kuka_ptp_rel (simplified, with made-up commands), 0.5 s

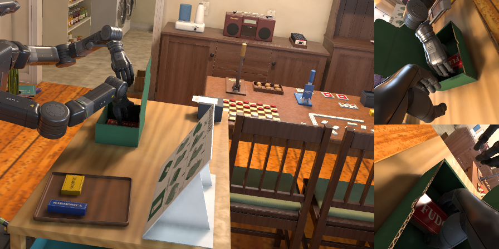R joints 86 1 -71 67 80 -63 -34, 559 153 20, 20 1 -98, -2 100 0, 52, tips 15 13 124, 21 80 125, 4 81 125, -12 80 122, -28 77 109. L joints 77 60 -40 99 95 -84 -40, 525 296 142, 23 8 -97, -35 94 0, 30, tips 15 -24 124, 21 -69 126, 4 -69 125, -12 -70 121, -27 -72 109. Torso joints 182. Base. Camera 772 -1620 779, 2 93 -38, 99 2 12

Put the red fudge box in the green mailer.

R: PTP_REL {A1 0.02, A2 -0.02, A3 0.07, A4 -0.21, A5 0.08, A6 -0.03, A7 -0.21}
R: GRIP(56.9)
R: SET_thumb({thumb_x 0.2, thumb_y -17.7, thumb_z 2.2})
R: SET_index({index_x 0.2, index_y 11.6, index_z 1.0})
R: SET_middle({middle_x -0.1, middle_y 7.0, middle_z 0.9})
R: SET_ring({ring_x 0.4, ring_y 5.3, ring_z 0.7})
R: SET_little({little_x 0.1, little_y 2.7, little_z 0.0})
L: GRIP(30.2)
